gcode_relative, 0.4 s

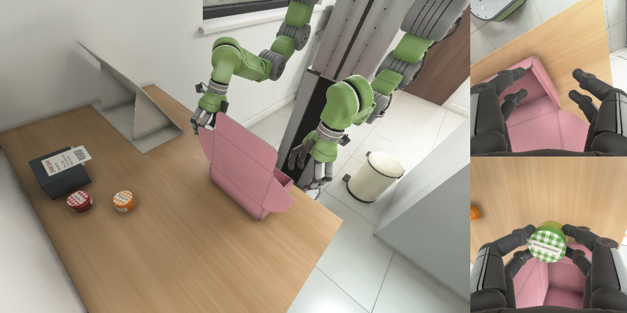R 566 -193 134, 27 -3 -96, -96 9 -27, 36, tips 19 -25 146, 18 27 146, -18 27 146, -18 -26 145. L 505 148 145, 10 0 -99, 53 85 5, 66, tips 18 41 147, 18 -41 147, -18 -41 147, -18 40 147. Base. Camera 981 202 619, -59 -37 -72, -63 77 11

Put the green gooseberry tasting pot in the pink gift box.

T1 G91 G1 X-9.6 Y103.4 Z-5.4 A0.0 B0.0 C0.0 S21.0
T2 G91 G1 X0.4 Y0.3 Z-0.2 A0.0 B0.0 C0.0 S66.3
